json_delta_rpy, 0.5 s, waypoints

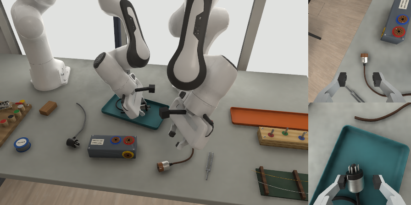R 255 141 29, 0 56 -83, 100 0 0, 50. L 522 276 142, 35 -50 -80, -91 -37 -17, 50. Camera 1042 241 731, -76 -5 -65, -6 100 0

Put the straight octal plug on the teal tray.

{"right": {"position": {"x": -0.3, "y": -8.8, "z": 68.7}}, "left": {"position": {"x": -0.2, "y": 0.1, "z": 0.0}}}
